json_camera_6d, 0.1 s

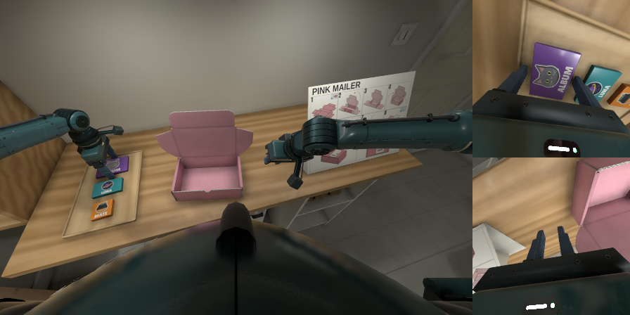R 113 10 537, -25 25 94, -97 -1 -25, 26. L -462 30 644, -1 64 77, 33 73 -60, 90. Base. Head 0 50. Camera 532, 0 -64 -77
{"right": {"position": [0.113, 0.010, 0.537], "rotation": [0.058, 0.969, -0.242, -0.967, -0.005, -0.254], "gripper": 0.026}, "left": {"position": [-0.462, 0.030, 0.644], "rotation": [0.944, -0.248, 0.218, 0.330, 0.727, -0.602], "gripper": 0.090}, "base": [0.000, 0.000, 0.000], "head": [-0.001, 0.872]}

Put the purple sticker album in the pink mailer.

{"right": {"position": [0.113, 0.010, 0.537], "rotation": [0.058, 0.969, -0.242, -0.967, -0.005, -0.255], "gripper": 0.026}, "left": {"position": [-0.462, 0.030, 0.644], "rotation": [0.944, -0.249, 0.218, 0.330, 0.727, -0.601], "gripper": 0.087}, "base": [0.000, 0.000, 0.000], "head": [0.002, 0.869]}
